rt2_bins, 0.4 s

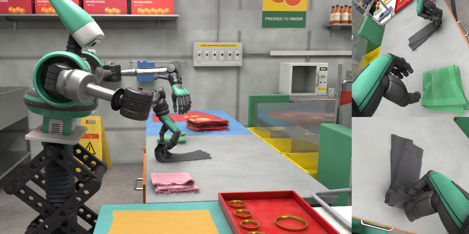R 414 -18 856, -33 -1 -95, 94 -12 -32, 4, tips 15 32 125, 21 51 126, 2 51 126, -13 47 122, -28 49 109. L 492 314 955, -1 0 -100, -34 94 0, 47, tips 15 -16 124, 21 -78 125, 4 -78 126, -13 -78 122, -28 -80 109. Base. Camera 349 -1511 1240, 7 98 -17, 100 -7 0

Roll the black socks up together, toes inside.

0 141 133 127 140 211 162 255 128 128 128 128 128 128 128 128 128 128 128 128 128 128 128 128 128 128 128 128 128 129 128 128 128 128 128 128 128 128 128 128 128 128 128 128 128 128 128 128
